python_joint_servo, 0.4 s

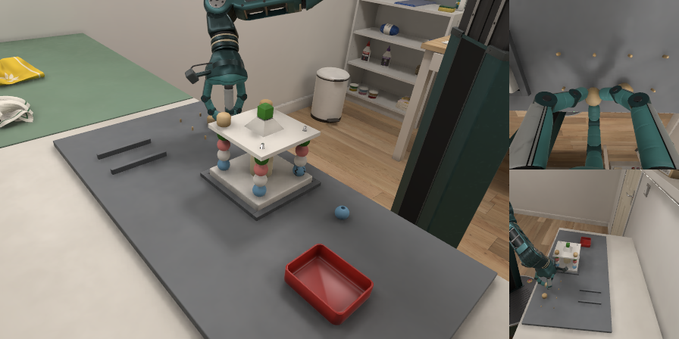R joints 1 25 52 38 -90 71, 489 57 54, 0 -1 -100, 23 -97 0, 19, tips 0 -19 151, 15 9 151, -15 9 151. Torso joints 836. Base. Camera 425 835 429, -1 -83 -56, -100 -2 5
arm.servo_j([0.025, 0.444, 0.903, 0.665, -1.562, 1.231])
arm.gripper.move(0.019)
arm.move_thumb(0.000, -0.019, 0.151)
arm.move_index(0.015, 0.009, 0.151)
arm.move_middle(-0.015, 0.009, 0.151)
torso.move(0.836)
base.move(0.000, 0.000, 0.000)

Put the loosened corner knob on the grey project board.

arm.servo_j([0.025, 0.477, 0.777, 0.669, -1.487, 1.172])
arm.gripper.move(0.007)
arm.move_thumb(0.000, -0.020, 0.151)
arm.move_index(0.016, 0.009, 0.151)
arm.move_middle(-0.016, 0.009, 0.151)
